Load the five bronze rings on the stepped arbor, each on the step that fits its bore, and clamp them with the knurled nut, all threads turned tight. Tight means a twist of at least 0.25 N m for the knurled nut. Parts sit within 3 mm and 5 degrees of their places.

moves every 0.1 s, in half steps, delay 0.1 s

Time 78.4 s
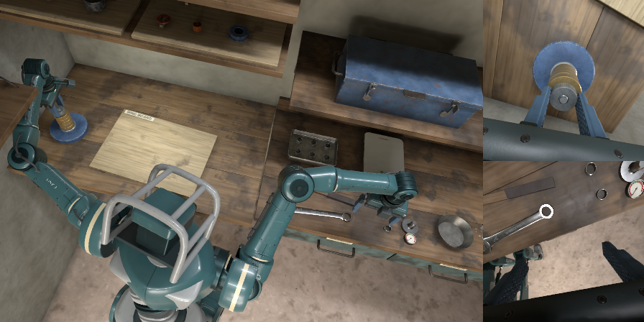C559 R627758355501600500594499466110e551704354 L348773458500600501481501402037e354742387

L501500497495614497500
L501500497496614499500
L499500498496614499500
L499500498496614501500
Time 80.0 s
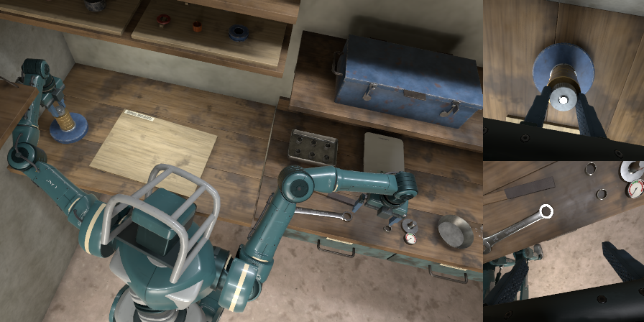C559 R627758355501600500594499466110e551704354 L348773458500600501539499592037e354742387

L501500497496612499500e503494501
L501500497496614499500
L501500497496588501500
L501500497498544501500
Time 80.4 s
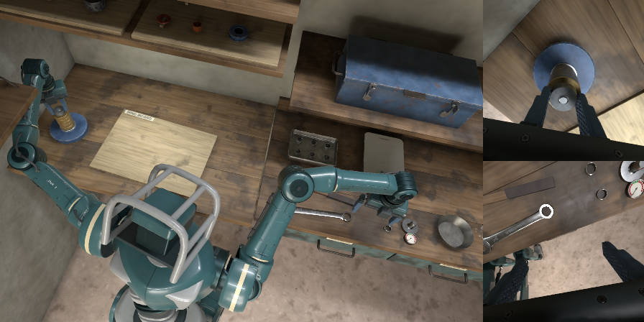C559 R627758355501600500594499466110e551704354 L348774458501600501594499535037e354742387

hold
hold
L501500497498500501510
L501500497498500501509
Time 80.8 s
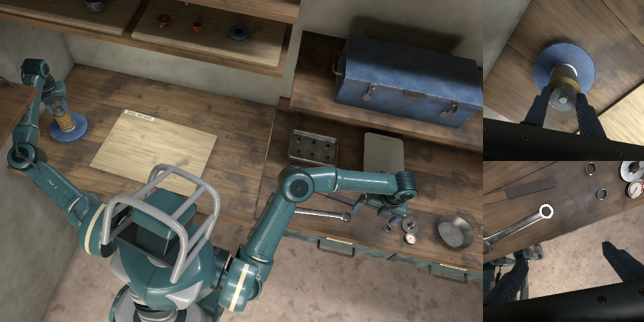C559 R627758355501600500594499466110e551704354 L348774458500600501597499524037e354742387

hold
hold
L498500501500492500500
L498500501501452502500
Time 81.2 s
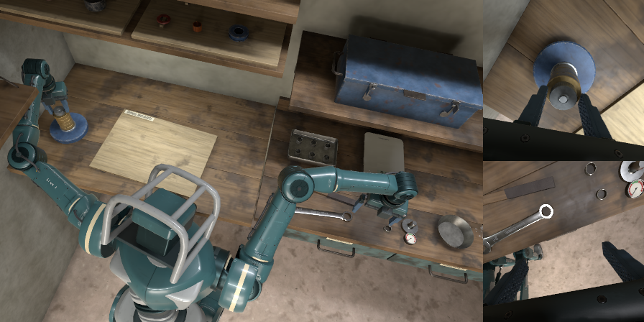C559 R627758355501600500594499466110e551704354 L348774458500600500597500525046e354742387

L500500500501410502500
L503500501503392501500
L500500500503388501500e499494498
L500500500503386501500
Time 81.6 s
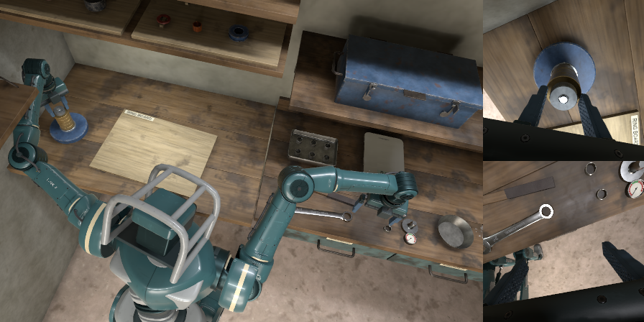C559 R627758355501600500594499466110e551704354 L348774458500600500564500577046e354742387

L500498500503384501500
L500500500500386500500
L500502500502386499500
L500500500503386501500
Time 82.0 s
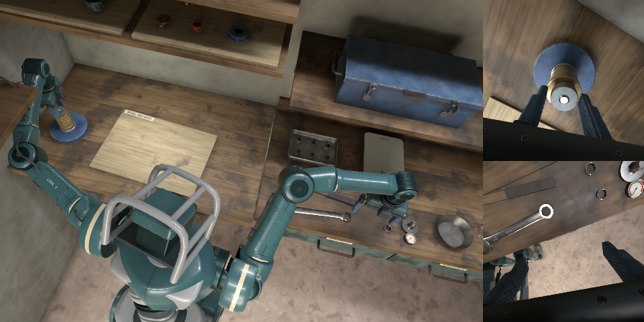C559 R627758355501600500594499466110e551704354 L348774458500600500485500599046e354742387

L500500500501386502500e501496496
L500500500501388502500
L500500500503388501500
L500500500503386501500
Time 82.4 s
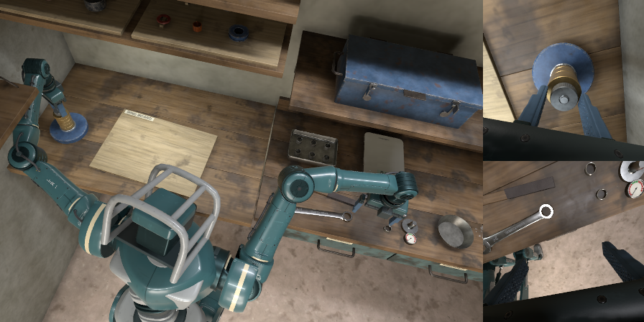C559 R627758355501600500594499466110e551704354 L348773458500600500416500555046e354741387

L500500500502386499500
L500500500502386499500e500496500
L500500500501386502500
L500500500501386502500
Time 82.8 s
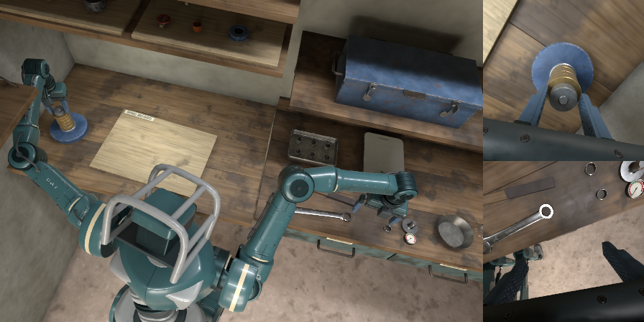C559 R627758355501600500594499466110e551704354 L348774458500600500403500474046e354742387

L500500500503386501500
L500500500503388501500
L500500500503386501500e499496498
L500500500503386501500
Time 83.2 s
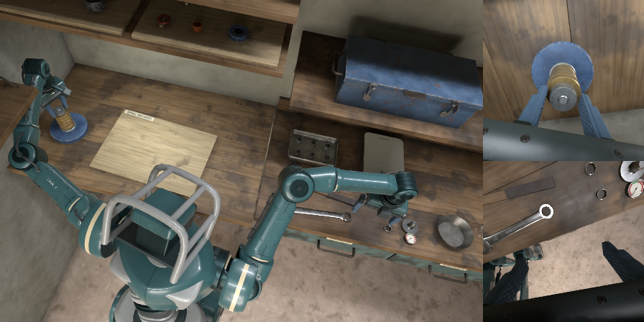C559 R627758355501600500594499466110e551704354 L348774458500600500454500411046e354742387

L500500500503386501500
L500500500503386501500
L500500500503386501500
L500500500502388499500e500496500
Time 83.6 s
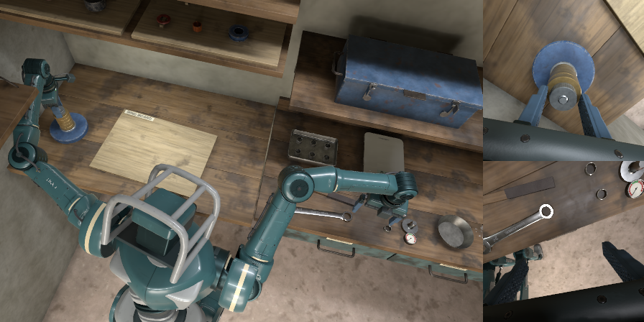C559 R627758355501600500594499466110e551704354 L348773458500600500536500407046e354742387

L499500498500394500500
L500500500500432500500
L500500500501476502500
hold
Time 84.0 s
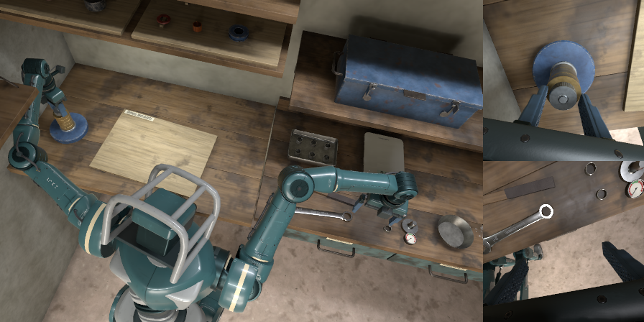C559 R627758355501600500594499466110e551704354 L348774458500600500583500444046e354742387

L500500500500500500460
L500500500500500500460
L500500500500500500460
L502500499
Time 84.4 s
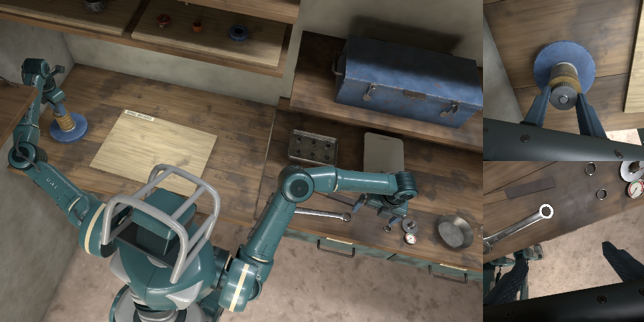C559 R627758355501600500594499466110e551704354 L348773458500600500583500444037e354742387

L502500499500508500500
L502500499499546498500
L502500499499590498500
L502500499497610499500
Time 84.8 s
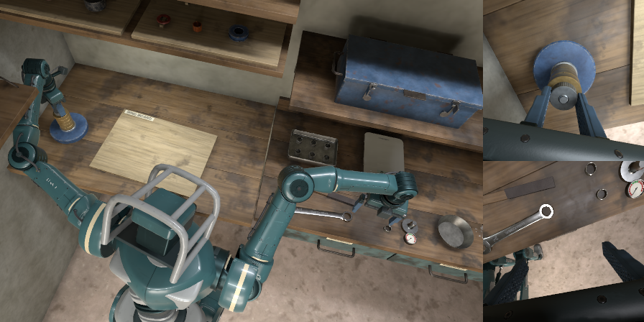C559 R627758355501600500594499466110e551704354 L347773458500600500569501427037e354742387

L502500499497614497500e501494497
L502500499497614497500
L502500499495614497500
L502500499496616499500
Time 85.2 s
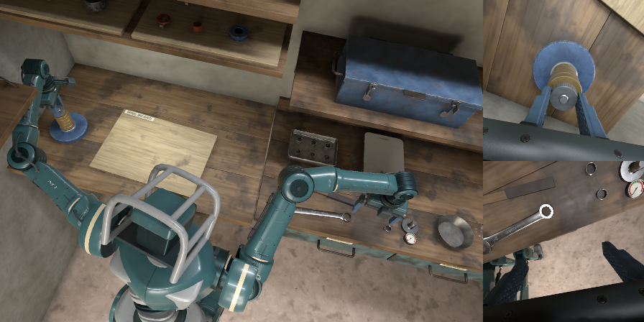C559 R627758355501600500594499466110e551704354 L347774458500600501492501400037e354742387

L502500499496614499500
L501500497496614499500
L501500497496614499500e503494501
L501500497496614499500
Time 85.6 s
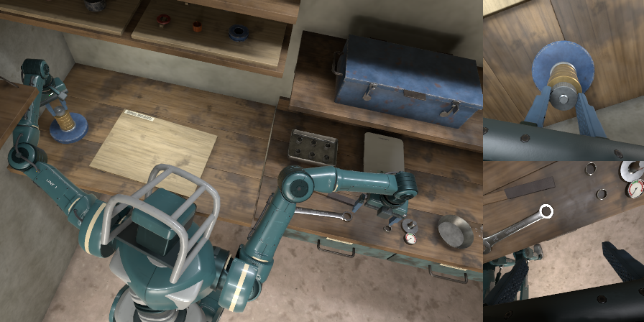C559 R627758355501600500594499466110e551704354 L348774458500600501420501439037e354742387

L501500497496614501500
L501500497496614501500
L501500497496614501500
L501500497496614501500
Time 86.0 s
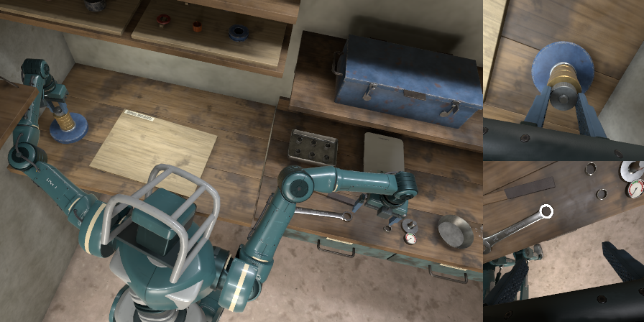C559 R627758355501600500594499466110e551704354 L348774458500600501402500519037e354742387

L501500497497612499500e499494498
L501500497497614499500
L499500498497614499500
L499500498496614499500
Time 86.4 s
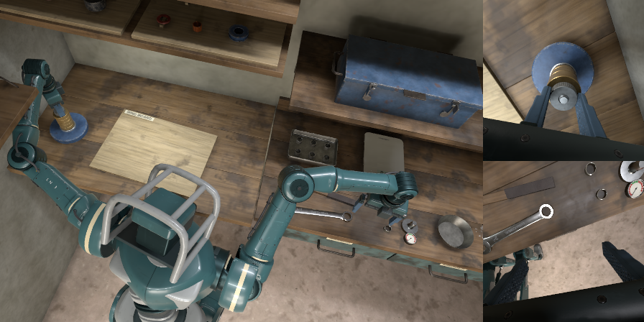C559 R627758355501600500594499466110e551703354 L348774458500600501448499585037e354742387

L499500498496614499500
L499500498496614499500
L499500498496614499500e502494499
L499500498496614499500
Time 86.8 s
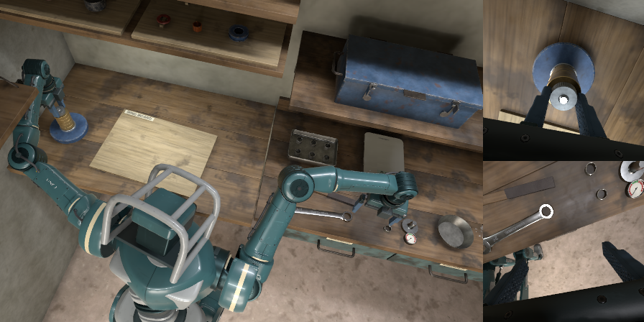C559 R627758355501600500594499466110e551704354 L348774458500600501528499596037e354742387

L499500498496606499500
L500500500498570501500
hold
hold
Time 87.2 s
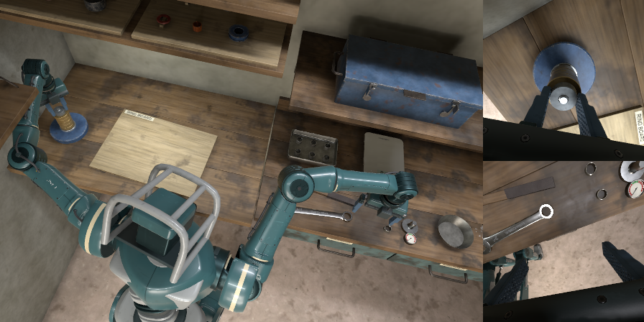C559 R627758355501600500594499466110e551704354 L348774458500600501577499564038e354742387

hold
L500500500498502501523
hold
hold
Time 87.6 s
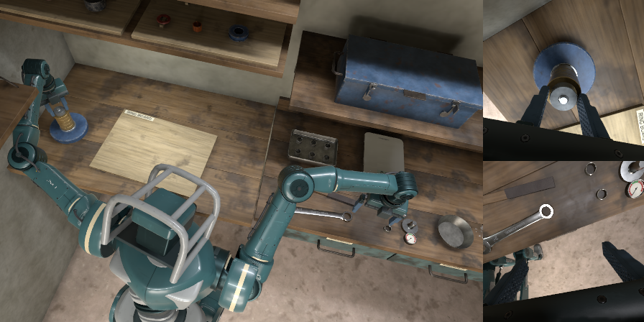C559 R627758355501600500594499466110e551704354 L348774458500600500578500563047e354742387

hold
hold
hold
L500492500
L500476500
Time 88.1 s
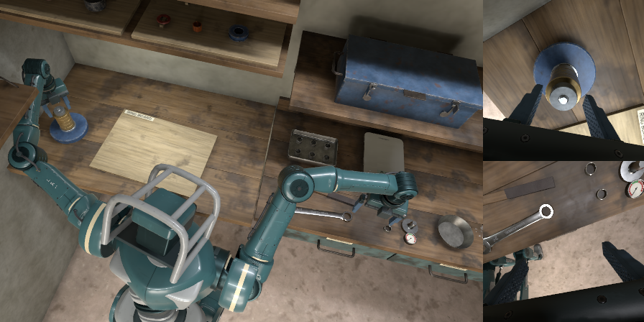C559 R627758355501600500594499466110e551704354 L348774458500600500578500563060e354742387

L515466495500498500520
L540464487500494500500
L563472479500488500500
L580486474500484500500
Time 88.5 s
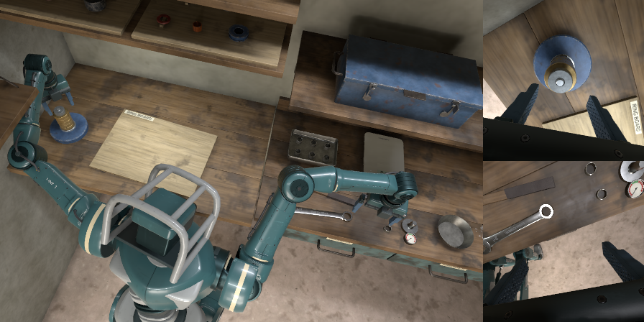C559 R627758355501600500594499466110e551704354 L353767456500600500576500565076e354740388

L585494472500484500500e489504485
L582498473500486500500e493502492
L566498478499488498500e498496494
L547500484499492498500e499498498
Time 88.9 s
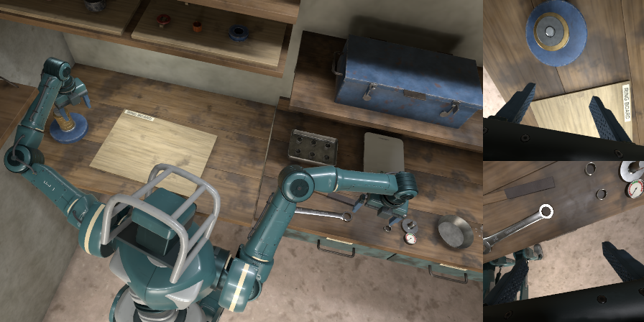C559 R627758355501600500594499466110e551703354 L370765450499600500569500573080e352741385

L528500491499494498500
hold
hold
L501500502
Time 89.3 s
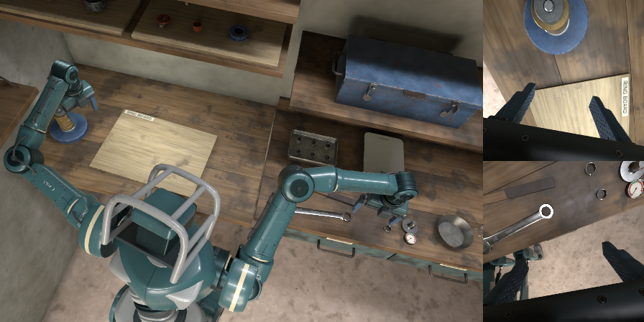C559 R627758355501600500594499466110e551704354 L375765449500600500566500575080e352741385

hold
hold
hold
hold
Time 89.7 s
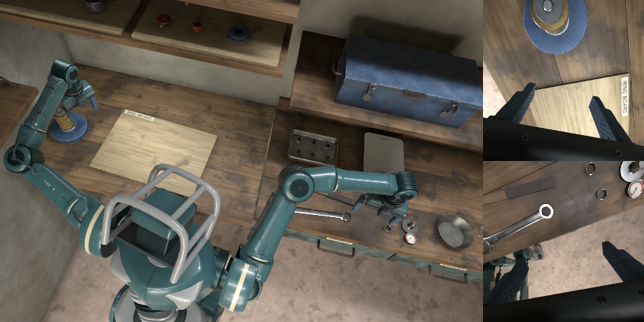C559 R627758355501600500594499466110e551704354 L375765449500600500566500575080e352741385

hold
hold
hold
hold
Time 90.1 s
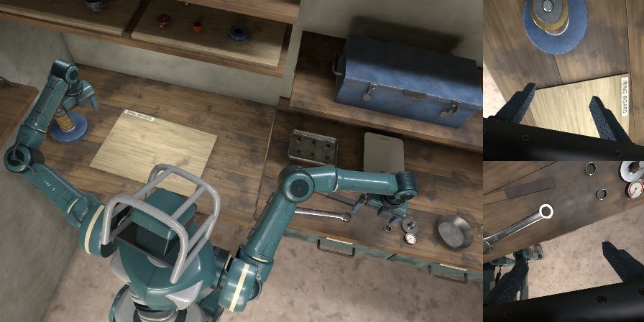C559 R627758355501600500594499466110e551704354 L375765449500600500566500575080e352741385

done
